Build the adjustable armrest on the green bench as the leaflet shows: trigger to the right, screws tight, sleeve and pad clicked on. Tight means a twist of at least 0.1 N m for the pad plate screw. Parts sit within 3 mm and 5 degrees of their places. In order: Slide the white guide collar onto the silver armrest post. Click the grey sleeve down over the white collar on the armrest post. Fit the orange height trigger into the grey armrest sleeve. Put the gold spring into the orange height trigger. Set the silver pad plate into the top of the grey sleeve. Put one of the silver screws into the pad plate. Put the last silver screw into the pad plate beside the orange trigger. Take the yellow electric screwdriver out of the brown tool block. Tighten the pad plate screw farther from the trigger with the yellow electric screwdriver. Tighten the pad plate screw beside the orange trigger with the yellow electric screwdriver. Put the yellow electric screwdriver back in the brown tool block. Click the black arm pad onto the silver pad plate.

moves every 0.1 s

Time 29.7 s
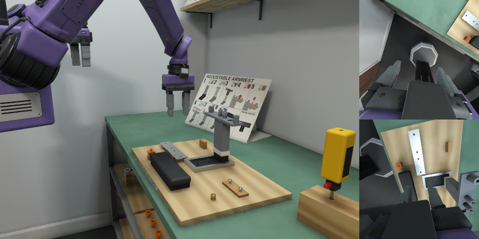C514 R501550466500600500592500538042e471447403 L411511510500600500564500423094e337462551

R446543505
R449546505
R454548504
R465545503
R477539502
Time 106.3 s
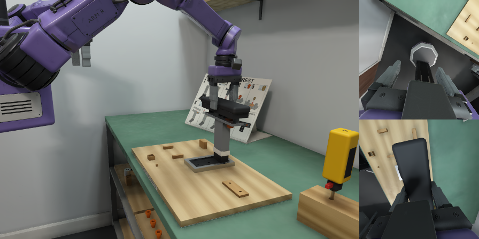C514 R539541462500600500592500538059e481459407 L411511510500600500564500423094e337462551

hold
R500500500500500499520
hold
R500500500
hold
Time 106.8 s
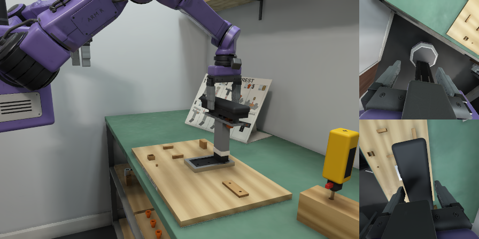C514 R539541462501600500592500538079e481458407 L411511510500600500564500423094e337462551

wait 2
R500484500500500500515
R499468500
R497451499
R492444497
R485443493
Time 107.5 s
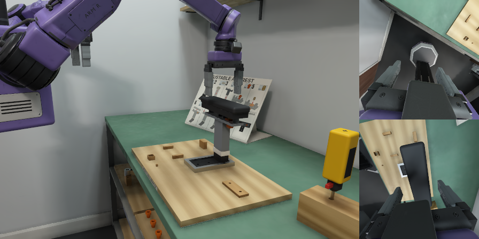C514 R538527461501600500592499538094e478454406 L411511510500600500564500423094e337462551

R478447490
R475458489
R477469490
R485482493
R493492496
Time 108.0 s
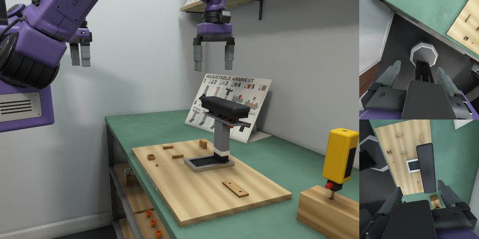C514 R529510458501600500592499538094e470445399 L410510510500600500564500423094e337462551

R498498499
hold
hold
hold
hold
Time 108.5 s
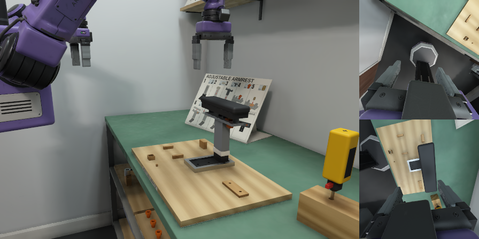C514 R529510457501600500592499538094e469445399 L411511510500600500564500423094e337462551

hold
hold
hold
hold
hold
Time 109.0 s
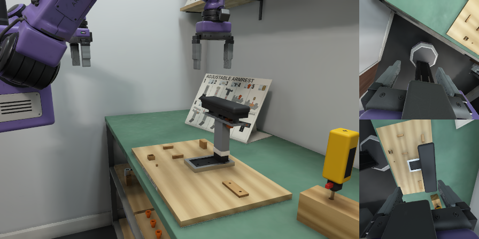C514 R529510457501600500592500538094e469445399 L411511510500600500564500423094e337462551

hold
hold
hold
hold
hold
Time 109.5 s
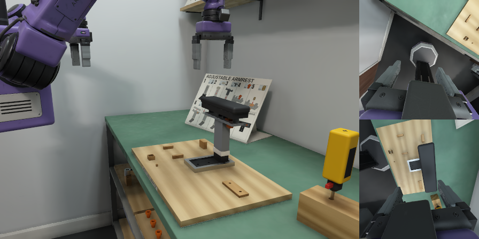C514 R529510457501600500592500538094e469445399 L411511510500600500564500423094e337462551

done
